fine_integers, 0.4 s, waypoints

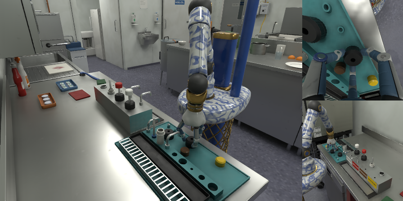R 416 178 934, 1 0 -100, -33 95 0, 43, tips 0 -29 146, 26 15 146, -25 15 146. Base. Camera 993 511 1429, -64 -63 -43, -70 72 -1
41553,17775,93352,-5183,30917,24,4251,0,-2854,14632,2604,1494,14606,-2512,1491,14636,0,0,0

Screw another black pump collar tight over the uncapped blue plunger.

41537,17477,95023,-5183,30916,23,2757,0,-1224,14000,639,361,13717,-493,223,13734,4,-5,0
